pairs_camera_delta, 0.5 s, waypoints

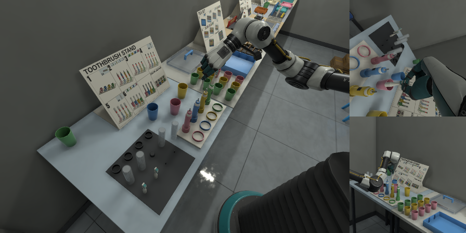R 127 -170 684, -45 42 79, -55 56 -62, 0, tips 15 38 124, 17 57 125, 6 45 63, -10 42 56, -22 42 51. Base. Camera 643, 8 -65 -76

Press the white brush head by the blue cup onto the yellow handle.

position x=+32 y=-14 z=+11 rotation rx=-0.7 ry=-0.2 rz=+0.2 thumb thumb_x=+6 thumb_y=+29 thumb_z=-14 index index_x=+5 index_y=-28 index_z=-14 middle middle_x=+0 middle_y=+0 middle_z=+0 ring ring_x=+0 ring_y=+0 ring_z=+0 little little_x=+0 little_y=+0 little_z=+0
